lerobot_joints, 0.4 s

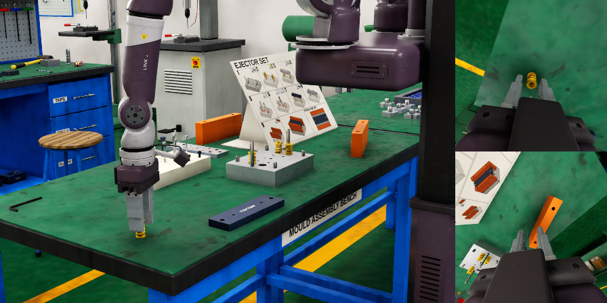R joints 45 36 27 97 1 19 -7, 329 -452 179, 1 0 -100, -63 -78 -1, 26. L joints 43 58 36 77 1 9 -24, 331 441 33, 0 0 -100, 34 -94 0, 36. Torso joints 896. Base. Camera -541 1332 487, 57 -78 -25, -81 -59 -2
{"right_j1.pos": 44.7, "right_j2.pos": 36.4, "right_j3.pos": 27.2, "right_j4.pos": 97.0, "right_j5.pos": 1.2, "right_j6.pos": 19.2, "right_j7.pos": -6.9, "right_grip.pos": 27, "left_j1.pos": 43.1, "left_j2.pos": 58.1, "left_j3.pos": 35.5, "left_j4.pos": 77.0, "left_j5.pos": 0.8, "left_j6.pos": 9.3, "left_j7.pos": -24.2, "left_grip.pos": 39, "t1.pos": 896.3, "forward.pos": 0.0, "left.pos": 0.0, "turn_left.pos": 0.0}

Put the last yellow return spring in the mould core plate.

{"right_j1.pos": 44.7, "right_j2.pos": 36.4, "right_j3.pos": 27.2, "right_j4.pos": 97.0, "right_j5.pos": 1.2, "right_j6.pos": 19.2, "right_j7.pos": -6.8, "right_grip.pos": 27, "left_j1.pos": 43.1, "left_j2.pos": 58.2, "left_j3.pos": 35.4, "left_j4.pos": 76.9, "left_j5.pos": 0.6, "left_j6.pos": 9.5, "left_j7.pos": -23.9, "left_grip.pos": 0, "t1.pos": 896.3, "forward.pos": 0.1, "left.pos": 0.1, "turn_left.pos": 0.0}
